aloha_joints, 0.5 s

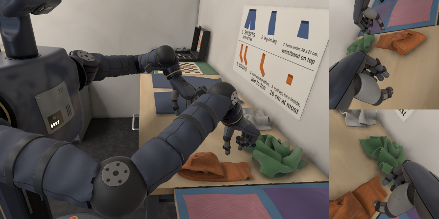R joints 82 6 -71 71 62 -70 24, 631 92 230, -1 0 -100, 78 62 0, 21, tips 15 22 124, 15 72 125, 7 44 74, -10 40 66, -22 39 59. L joints 61 69 -45 130 77 -76 26, 450 226 255, 0 -1 -100, -86 51 -1, 20, tips 15 -29 124, 21 -64 125, 4 -65 125, -13 -65 121, -27 -67 109. Torso joints 602. Base. Camera 511 -482 624, -16 88 -45, 98 19 4
[1.070, 1.201, -0.792, 2.261, 1.348, -1.329, 0.452, 0.21, 0.015, -0.029, 0.124, 0.021, -0.064, 0.125, 0.004, -0.065, 0.125, -0.013, -0.065, 0.121, -0.027, -0.067, 0.109, 1.429, 0.106, -1.238, 1.233, 1.078, -1.223, 0.416, 0.22, 0.015, 0.022, 0.124, 0.015, 0.072, 0.125, 0.007, 0.044, 0.074, -0.010, 0.040, 0.066, -0.022, 0.039, 0.059, 0.602, 0.000, 0.000, 0.000]

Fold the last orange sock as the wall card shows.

[1.071, 1.200, -0.792, 2.261, 1.347, -1.329, 0.452, 0.21, 0.015, -0.029, 0.125, 0.021, -0.064, 0.125, 0.004, -0.065, 0.125, -0.013, -0.066, 0.121, -0.027, -0.067, 0.109, 1.408, -0.005, -1.299, 1.074, 0.869, -1.236, 0.742, 0.22, 0.015, 0.022, 0.124, 0.015, 0.071, 0.125, 0.007, 0.044, 0.074, -0.010, 0.040, 0.066, -0.021, 0.039, 0.059, 0.602, 0.000, 0.000, 0.000]
